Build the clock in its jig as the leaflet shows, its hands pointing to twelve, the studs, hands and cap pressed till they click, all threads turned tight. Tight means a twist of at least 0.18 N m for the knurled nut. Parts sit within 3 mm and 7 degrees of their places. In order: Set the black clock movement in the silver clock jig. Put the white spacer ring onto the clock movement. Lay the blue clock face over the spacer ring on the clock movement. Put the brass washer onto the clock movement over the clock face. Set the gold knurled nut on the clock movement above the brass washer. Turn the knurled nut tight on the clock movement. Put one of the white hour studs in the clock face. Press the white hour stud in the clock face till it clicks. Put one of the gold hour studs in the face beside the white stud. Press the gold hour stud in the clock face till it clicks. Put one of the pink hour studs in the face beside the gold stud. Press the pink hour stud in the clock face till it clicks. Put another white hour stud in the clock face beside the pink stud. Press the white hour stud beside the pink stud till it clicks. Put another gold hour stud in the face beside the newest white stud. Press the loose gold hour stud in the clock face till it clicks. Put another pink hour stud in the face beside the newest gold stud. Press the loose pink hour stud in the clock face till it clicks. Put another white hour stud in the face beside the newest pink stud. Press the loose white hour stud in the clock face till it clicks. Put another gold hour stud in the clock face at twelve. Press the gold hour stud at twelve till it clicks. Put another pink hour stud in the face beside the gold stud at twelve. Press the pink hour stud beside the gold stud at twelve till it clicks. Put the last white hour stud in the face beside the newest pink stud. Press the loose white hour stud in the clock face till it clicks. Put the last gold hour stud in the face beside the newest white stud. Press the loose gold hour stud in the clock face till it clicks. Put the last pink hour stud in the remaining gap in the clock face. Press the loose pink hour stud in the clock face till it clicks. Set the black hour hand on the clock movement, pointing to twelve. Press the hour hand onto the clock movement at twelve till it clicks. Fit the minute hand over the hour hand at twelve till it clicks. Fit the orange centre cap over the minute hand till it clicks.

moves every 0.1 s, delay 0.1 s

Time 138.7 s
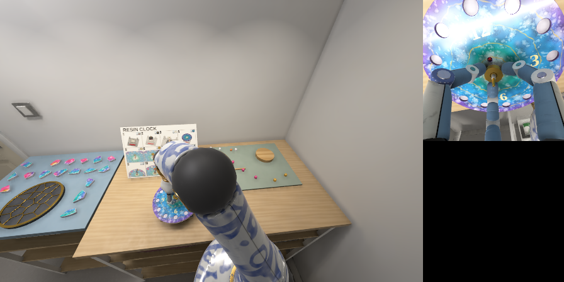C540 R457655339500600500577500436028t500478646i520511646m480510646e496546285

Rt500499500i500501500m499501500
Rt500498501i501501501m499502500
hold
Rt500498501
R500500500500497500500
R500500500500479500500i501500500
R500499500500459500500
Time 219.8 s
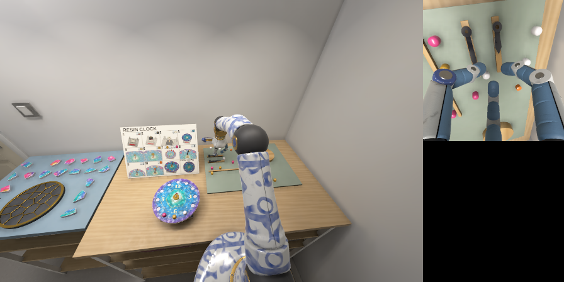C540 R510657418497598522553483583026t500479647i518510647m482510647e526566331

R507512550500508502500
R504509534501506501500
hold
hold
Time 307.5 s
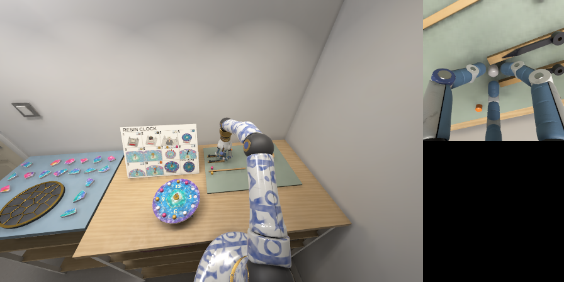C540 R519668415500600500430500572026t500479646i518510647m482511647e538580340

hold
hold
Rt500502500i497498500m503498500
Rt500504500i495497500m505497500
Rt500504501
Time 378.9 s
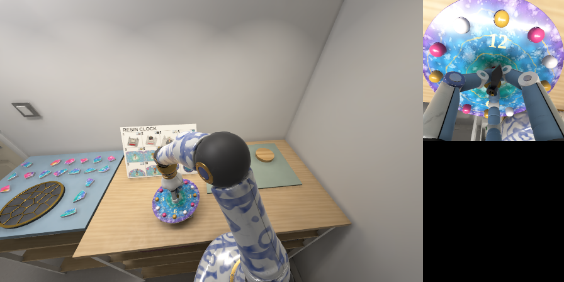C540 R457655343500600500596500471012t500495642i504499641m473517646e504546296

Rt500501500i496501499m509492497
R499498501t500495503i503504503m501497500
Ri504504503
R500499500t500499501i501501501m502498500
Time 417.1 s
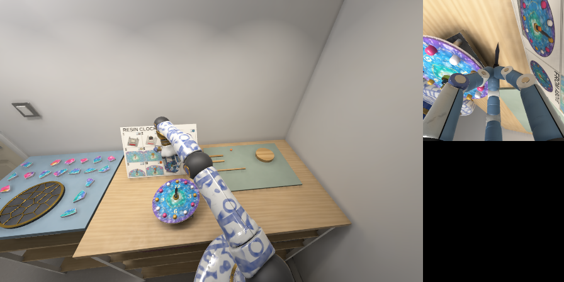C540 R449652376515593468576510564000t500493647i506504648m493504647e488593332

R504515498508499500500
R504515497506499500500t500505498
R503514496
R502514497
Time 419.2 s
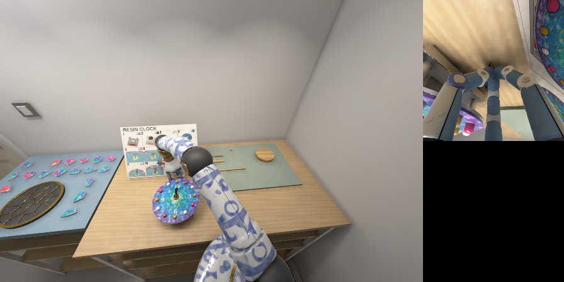C540 R452671372521596479575498566000t500493646i506504647m493504647e488583327

R489501502504500504500
R488501502505500504500t500504498
R487501502505499504500
R486501501504498505500
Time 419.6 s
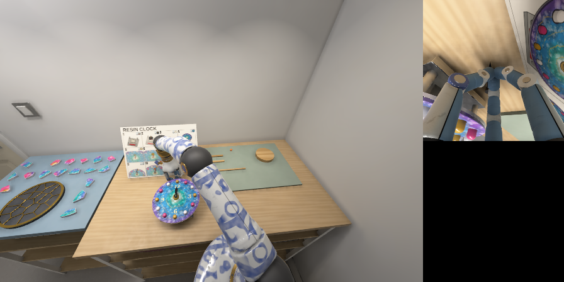C540 R448671373516598485575498566000t500494646i506505647m494505647e488582326

R485501500504496505500m506496496
R484501499504494504500
R484501498504494504500t500503498
R483501498504494504500
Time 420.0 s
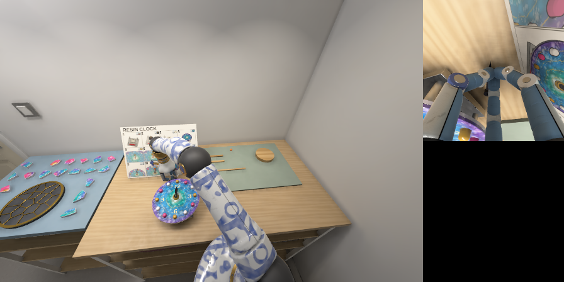C540 R441671374511599492571498571000t500494646i506505647m494505647e487580324

R487500499503495503500
R493500499501497502500
Rt500502498i495498497m505497497
hold
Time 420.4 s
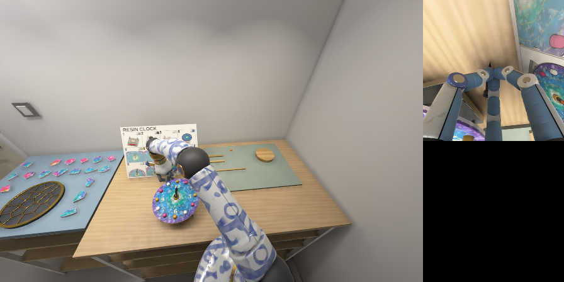C540 R437671373507600495567499575000t500493646i506504647m493504647e486580323

hold
R491500498501495501500t500503499
R482500496502491501500m504498498
R478500495503489501500
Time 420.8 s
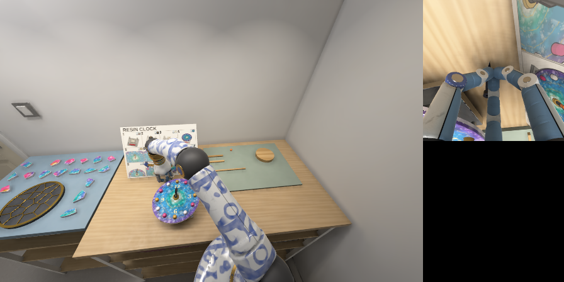C540 R435671373507600496563499578000t500493646i506504647m493504647e485580322

R479501494503489502500t500518489i477487482m523487483
R479501495501489502500t500532475i462479459m537478460
R478500495500491501500t500538465i457475443m543475444
R478500495500492501500t500537466
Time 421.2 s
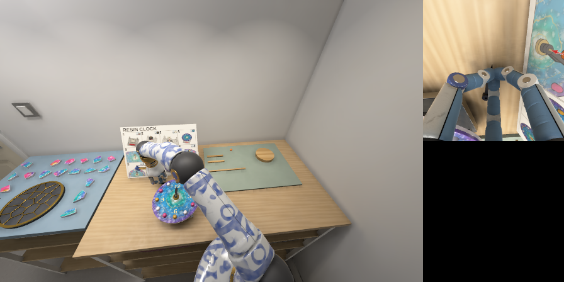C540 R425672371505600500550498587000t500495645i505504646m495504646e481582321

R479500495500492501500i458475444m542475445
R479500495500492501500t500536467i458474444
R481499495500493501500t500536468i458474445m542475446
R489495496500495501500t500526480i466479464m534480464
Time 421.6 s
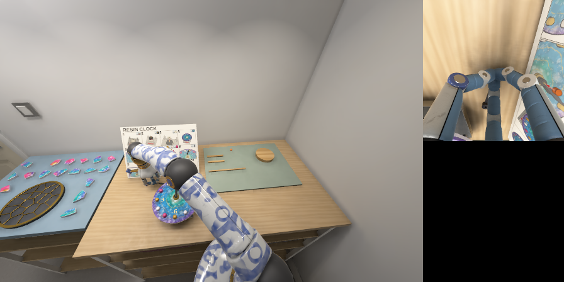C540 R416672368504600500540498592000t500496644i504504646m495504646e477589320

R498490499t500503496i490492490m510493490
R508491500500501501500t500484501i512506500m489505500
R513494500t500483502i514508501m486507501
R516496500500501501500
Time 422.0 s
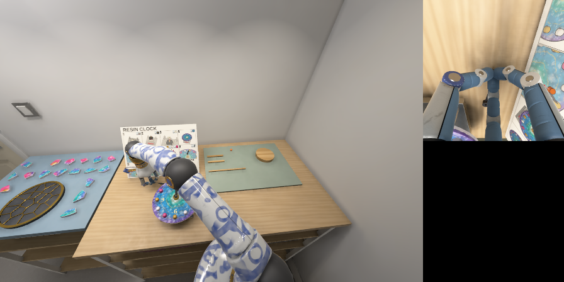C540 R417669368503600501538498593005t500488644i509505644m491505644e477588319

R516496499499501501500
R516496500499501501500i503501501
R516497500500501501500i501500500m499501500
R516498499500501501500
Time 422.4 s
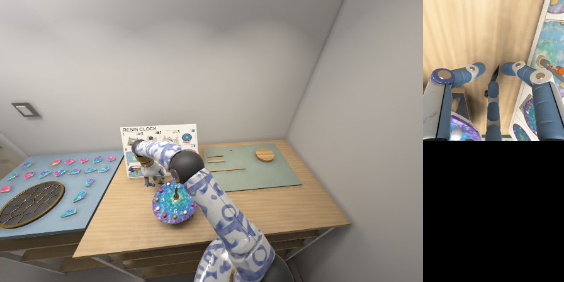C540 R423667368501600500539500592028t500478647i519511647m481511647e482580319

R515497499500501501500t500501500i499499500m501500500
R510498500
hold
hold
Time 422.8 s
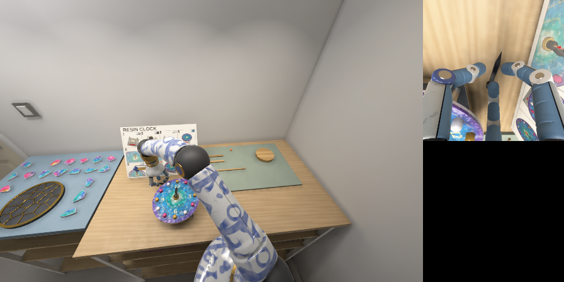C540 R428667368500600500540500592026t500479646i518511647m481511647e486574319

hold
R498503501500505500500
R496506502500510500500
R494508503500513500500
R495508502500512500500
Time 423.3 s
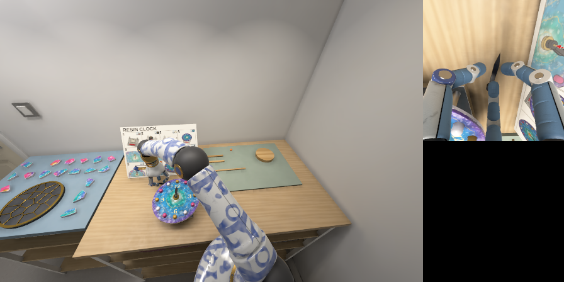C540 R427668368500600500546500589026t500479646i518510647m482511647e485576319

R497506501500507500500
R499504500
R500504500
R500504500
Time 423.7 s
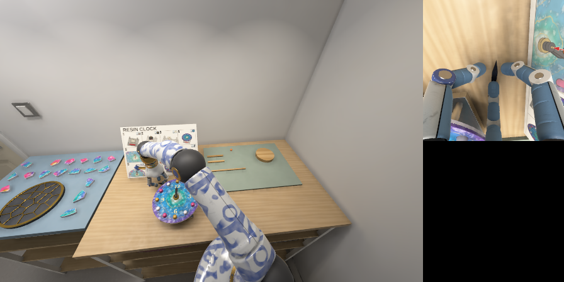C540 R426671369500600500556500583026t500479646i518510647m482511647e483579319

R494502500
R489501499500499500500
R485501500
R485501500500499500500
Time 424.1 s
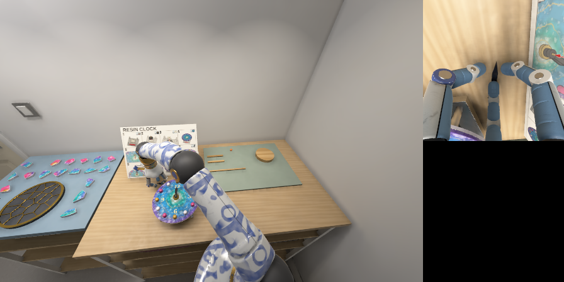C540 R423671369500600500556500583026t500479646i518510647m482511646e481581320

R485501499500499501500
R485501499500498501500m500499501
R485501500
R486500500
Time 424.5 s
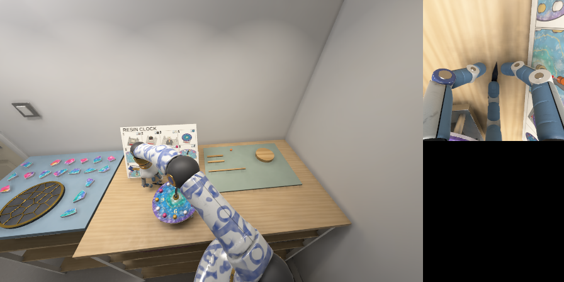C540 R417671368500600500554500584026t500479646i518510647m482511646e478586320

R492496499
R499491499
R509491499500499500500
R517494500m500500499
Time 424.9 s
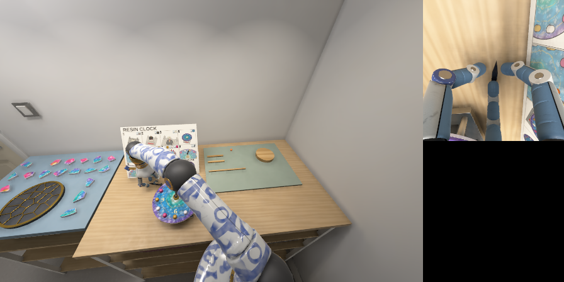C540 R414670368500600500554500584026t500479646i518510647m482510647e476589319

R521496500
R521497499e516480502
R521497498
R519498499
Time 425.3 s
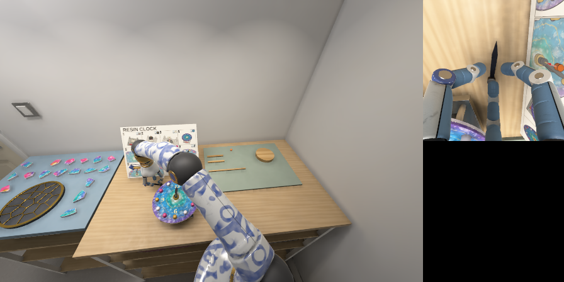C540 R422668368500600500553500585025t500479646i518510647m482510646e481580319

R512498499
hold
hold
hold
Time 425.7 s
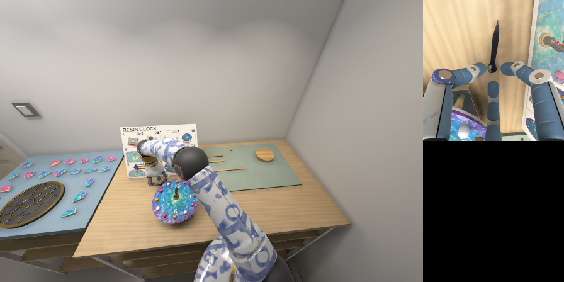C540 R427667368500600500553500585025t500479647i518510647m482510646e485576319

R501506499500505500500t500501499i498499499m502499499
R502512498500509500500t500504498i494496497m505497498
R502511498500507500500t500501500i498499499m501500500
R501506499t500503499i496498498m504498498
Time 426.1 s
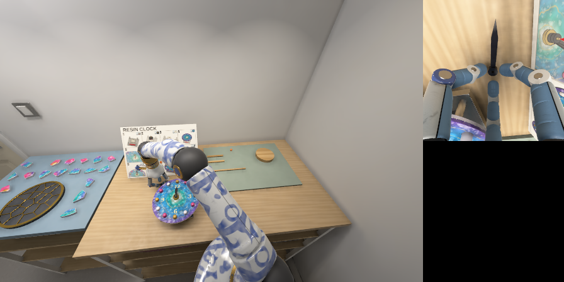C540 R427670367500600500560500580020t500481645i515508645m484509645e485576319

R500504500m503499499
R500504500i497498499
R500503500
Rt500497502i504502503m496502503
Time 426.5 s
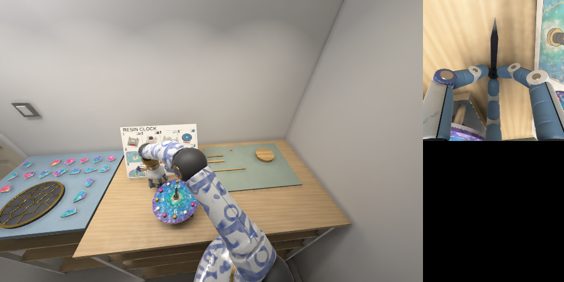C540 R428672367500600500560500580014t500483645i512507644m487508644e484577319

hold
Rt500499502i502501502m499501502
Rt500504501i497498501m503498501
Rm504498500
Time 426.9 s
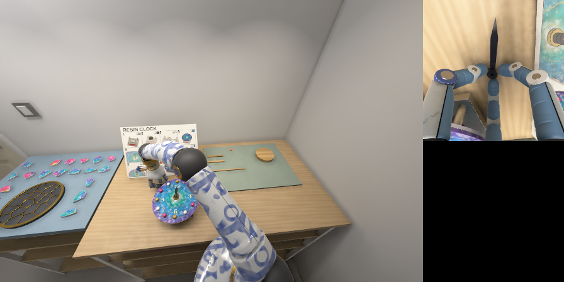C540 R427672367500600500560500580018t500482647i514508647m485509647e484577319

Rt500506500i495497500m505497500
Rt500506500i495497500m505497500
Rt500502499i497499499m502498499
Rt500505497i493496496m506496496
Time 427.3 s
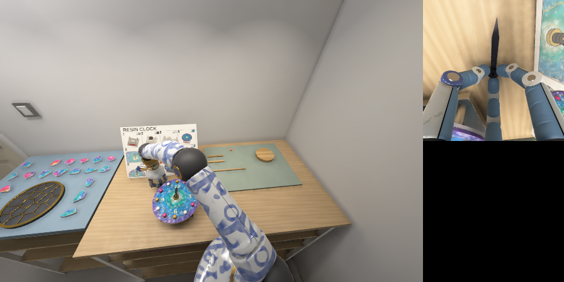C540 R427672367500600500560500580012t500486648i512507648m488507648e484577319

hold
Ri494497496
Ri495497497
hold
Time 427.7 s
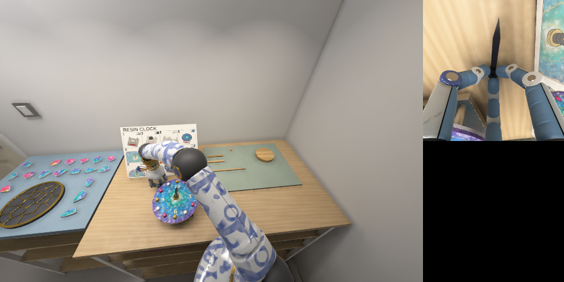C540 R427672367500600500560500580011t500486647i511507647m488507647e484577319

hold
R501499500
R501497500
R500495500
R500494500
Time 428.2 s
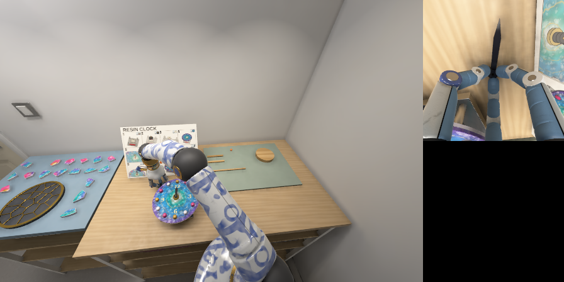C540 R428672367500600500560500580011t500486647i511507646m489507647e484577319

R500495500
R500496500
R500497500
Ri496496498
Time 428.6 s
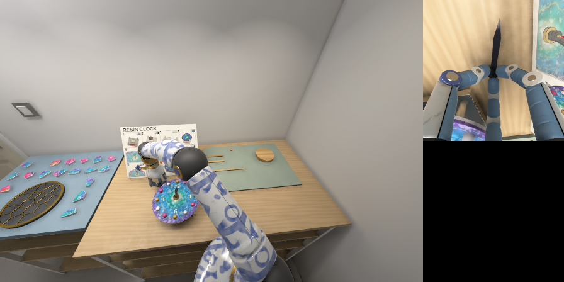C540 R427670367500600500560500580011t500486647i511507646m489507647e484576319

hold
hold
R501488499500507500500
R502475498500513500500
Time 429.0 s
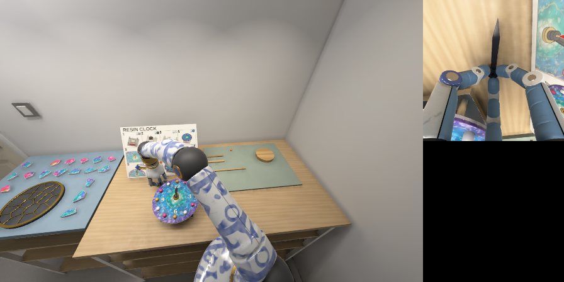C540 R427669367500600500560500580011t500486647i511506647m489507647e484576319

R502469498500515500500
R502470498500515500500
R502471498500516500500
R503471496500516500500
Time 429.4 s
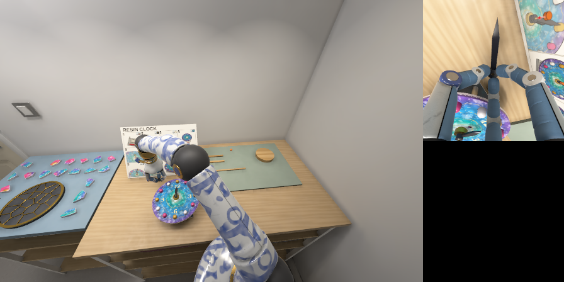C540 R428657366500600500577500564011t500486647i511506647m489507646e487569314

R509477492500517500500
R514483487500519500500
R519489482500519500500
R522494479500519500500
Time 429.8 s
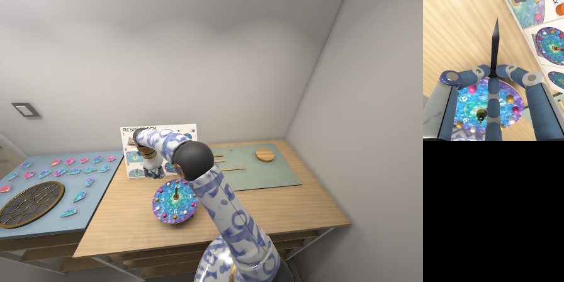C540 R432648363499600500590500544011t500486647i511506647m489507646e489563310

R523497478500519500500
R523497479500519499500
R523497478499519499500
R523496478499519500500
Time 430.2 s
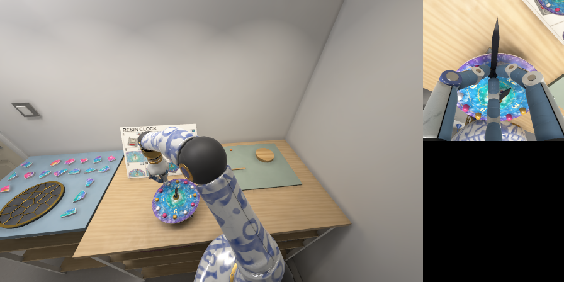C540 R441647354499600501599500517011t500486647i511506647m489507646e495553301

R523496478500519500500
R524497479500519499500
R523497478499519499500
R522497480499518500500
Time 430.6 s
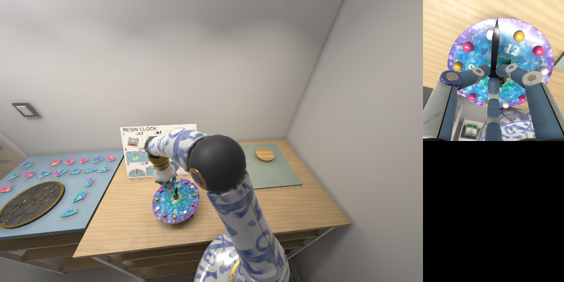C540 R451645344499600501599501489011t500486647i511506647m489507646e502546293

R514498487500511500500
hold
hold
hold
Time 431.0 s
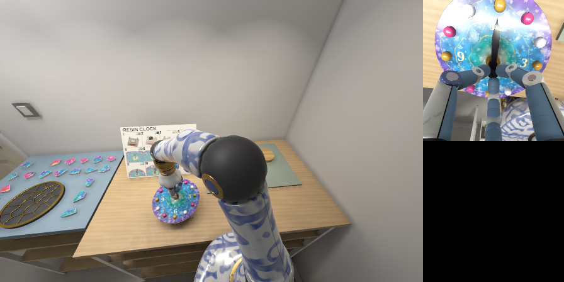C540 R457645339499600501596501472011t500486647i511506647m489507646e507542288

R500502500500501500500
R500505500500503500500
R500506500
R500504500i494496497
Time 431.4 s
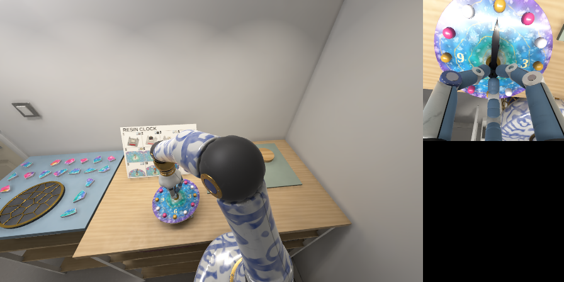C540 R457646339499600500595501470011t500486647i511506647m489507646e506543288

R500503500
R500502500
R500501500
hold
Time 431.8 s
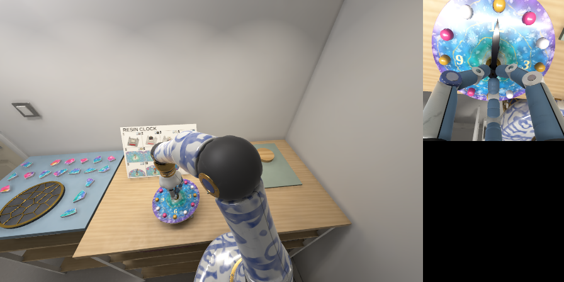C540 R457647339500600500595501469011t500486647i511506647m489507646e506543289

hold
R500502500
R500504500
R500504500
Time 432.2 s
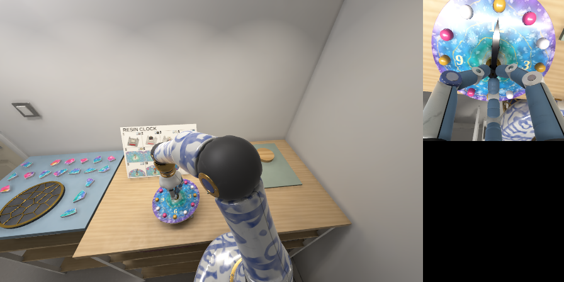C540 R457648339500600500595501469011t500486647i511506647m489507646e506543289

R500504500
R500504500
R500504500
R500503500
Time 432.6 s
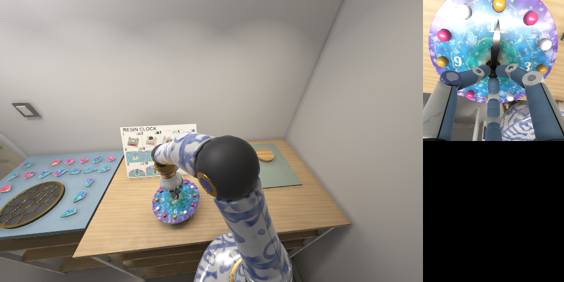C540 R457649339500600500595500469010t500486647i511506647m489507646e505543289

R500503500
hold
hold
R500502500500502500500t500506497i493494495m506495496
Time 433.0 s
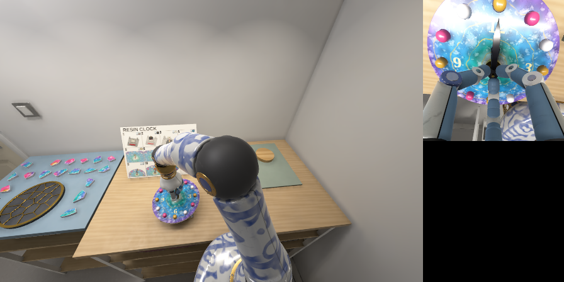C540 R457650339499600500595501469010t500486647i511506647m489507646e505544290

R500502500500503500500t500512494i485490491m514491492
Rt500518490i478486484m521487485
R500502500499501499500t500519489i477486483m522486484
Rt500518490m521486485
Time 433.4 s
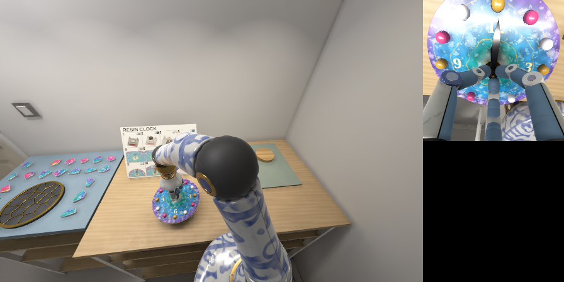C540 R457650339499600501594501467008t500487646i510506646m490507646e505544289

Rt500512493i481489487m518488487
Rt500513492i481489486m519488486
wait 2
R499503501500497500500
R499504501500494500500
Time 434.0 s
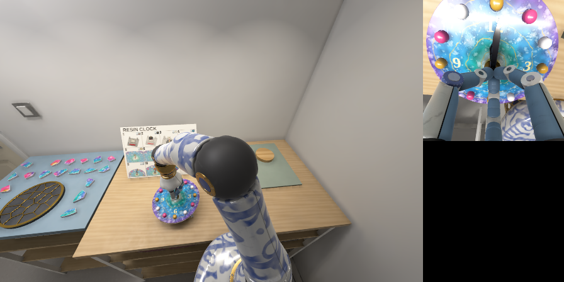C540 R457650339500600500594500467002t500491644i508504645m492505644e504544290

R499505501
R499507500
R499509500
R499511500
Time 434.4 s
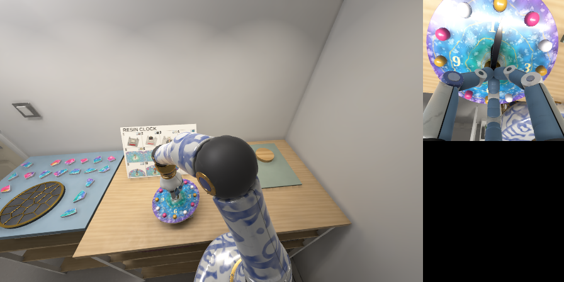C540 R457650339500600500596500471002t500491644i507505645m492505644e504544290

R499513500
R499515500
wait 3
R499511500
R499508500
R499504500
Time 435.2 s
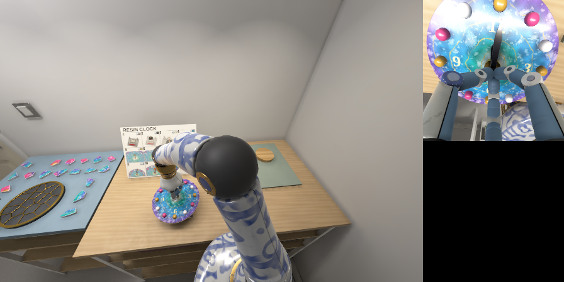C540 R457650339500600500596501471002t500491643i507505644m492505644e504544290

R499501500t500513493
R499500500t500507496i488492491m513492491
Rt500496500i500500498m500499498
Rt500489503i510505502m491505502
Rt500487504i512506503m489506503
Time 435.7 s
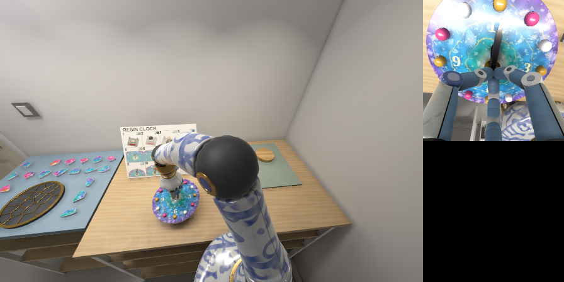C540 R458650339500600500596500471002t500491644i507505644m492505644e505544290

Rt500487504
Rt500495501i505503501m496502501
Rt500500499i501501500
Rt500502499
